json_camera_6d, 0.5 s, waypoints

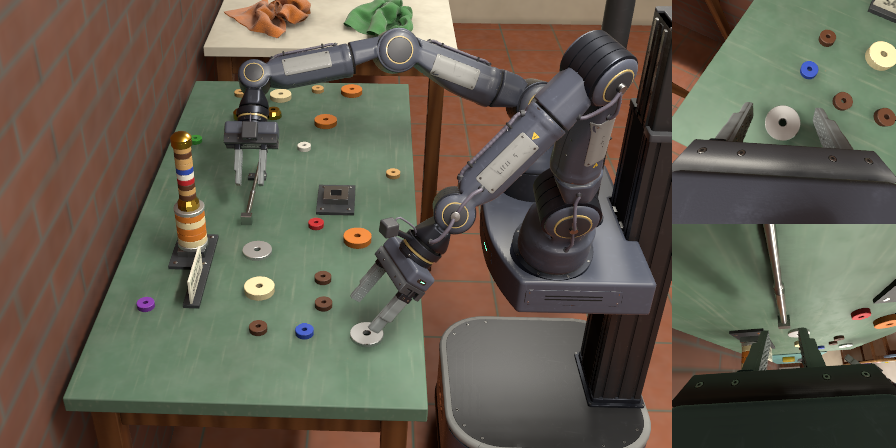R -180 -93 1819, -3 98 -21, 100 2 -3, 36. L 54 144 1470, -62 75 24, -32 -52 79, 77. Base. Camera 1760, 0 -83 -56
{"right": {"position": [-0.180, -0.093, 1.819], "rotation": [0.028, 0.209, 0.978, 0.999, 0.019, -0.033], "gripper": 0.036}, "left": {"position": [0.054, 0.144, 1.470], "rotation": [-0.716, -0.410, -0.565, -0.322, -0.525, 0.788], "gripper": 0.077}, "base": [0.000, 0.000, 0.000]}

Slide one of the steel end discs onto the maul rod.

{"right": {"position": [-0.180, -0.053, 1.844], "rotation": [0.035, 0.207, 0.978, 0.999, 0.021, -0.040], "gripper": 0.036}, "left": {"position": [0.053, 0.144, 1.470], "rotation": [-0.716, -0.410, -0.565, -0.322, -0.524, 0.788], "gripper": 0.077}, "base": [0.000, 0.000, 0.000]}
